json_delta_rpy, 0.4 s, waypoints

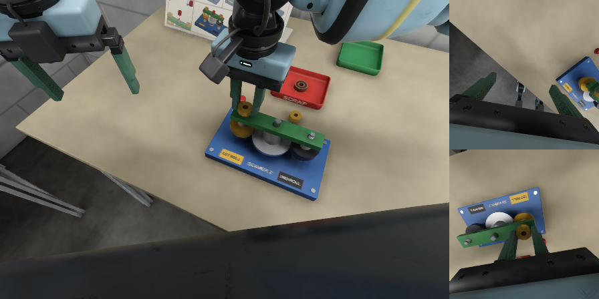R 458 -82 123, 0 -1 -100, 54 84 -1, 29. L 469 164 185, 0 0 -100, 0 -100 0, 110. Camera 200 -9 412, 50 -6 -86, -13 -99 0

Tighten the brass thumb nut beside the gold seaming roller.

{"right": {"position": {"x": -0.4, "y": 2.4, "z": -1.1}, "rotation": {"roll": -0.1, "pitch": -0.7, "yaw": -51.7}, "grip": 0.17}, "left": {"position": {"x": -0.1, "y": 0.7, "z": 0.3}}}
